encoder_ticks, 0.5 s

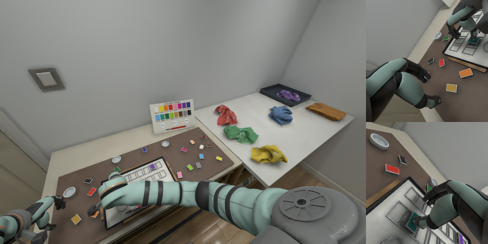R joints 41 7 -52 92 25 -103 96, 477 41 51, 13 -1 -99, 99 0 13, 37, tips 13 14 105, 18 64 105, 3 64 105. L joints 27 58 -33 129 62 -88 70, 424 212 120, 0 0 -100, -96 26 0, 41, tips 12 -13 104, 17 -66 106, 3 -66 106. Torso joints 286. Base. Camera 113 -42 627, 67 -41 -62, -49 -87 4
2510,2125,1452,3092,2329,879,3136,37,13,14,105,18,64,105,3,64,105,2351,2707,1673,3513,2752,1047,2845,41,12,-13,104,17,-66,106,3,-66,106,286,0,0,2048

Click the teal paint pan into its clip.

2507,2127,1465,3110,2332,867,3125,37,12,14,105,18,63,105,3,64,105,2352,2707,1673,3511,2753,1048,2844,41,12,-13,104,17,-66,106,3,-66,106,286,0,0,2048
